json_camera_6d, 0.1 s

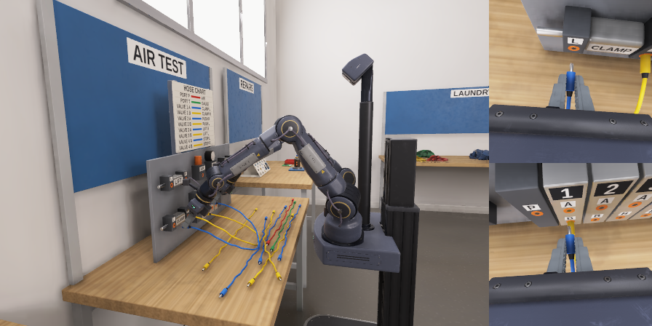R -140 179 1359, -52 80 28, 29 -14 95, 12. L -220 234 1105, -52 81 27, 28 -14 95, 12. Base. Camera 511, -3 -99 -14
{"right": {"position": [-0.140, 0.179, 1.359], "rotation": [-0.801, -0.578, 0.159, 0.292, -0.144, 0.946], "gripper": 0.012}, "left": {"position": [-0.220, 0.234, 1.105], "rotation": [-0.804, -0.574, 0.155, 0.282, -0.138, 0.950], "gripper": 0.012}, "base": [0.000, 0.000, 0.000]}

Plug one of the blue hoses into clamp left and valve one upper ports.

{"right": {"position": [-0.140, 0.179, 1.359], "rotation": [-0.801, -0.577, 0.160, 0.293, -0.144, 0.945], "gripper": 0.000}, "left": {"position": [-0.220, 0.234, 1.105], "rotation": [-0.805, -0.573, 0.156, 0.281, -0.137, 0.950], "gripper": 0.000}, "base": [0.000, 0.000, 0.000]}
